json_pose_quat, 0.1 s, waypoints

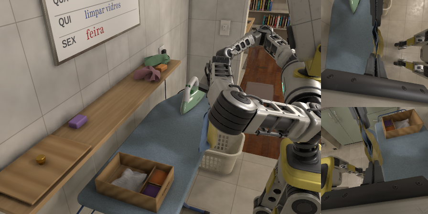R 353 -76 1121, 2 76 -65, 100 -3 0, 2. L 350 34 1155, 12 -45 -89, -97 16 -20, 3. Base. Camera 236 941 1653, 30 -81 -50, -94 -33 -2
{"right": {"position": [0.353, -0.076, 1.121], "rotation": [0.293, -0.650, -0.633, -0.302], "gripper": 0.002}, "left": {"position": [0.350, 0.034, 1.155], "rotation": [0.099, 0.613, -0.754, 0.215], "gripper": 0.003}, "base": [0.000, 0.000, 0.000]}

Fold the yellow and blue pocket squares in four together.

{"right": {"rotation": [0.295, -0.650, -0.631, -0.303], "gripper": 0.004}, "left": {"position": [0.351, 0.034, 1.155], "rotation": [0.098, 0.616, -0.752, 0.216], "gripper": 0.004}}
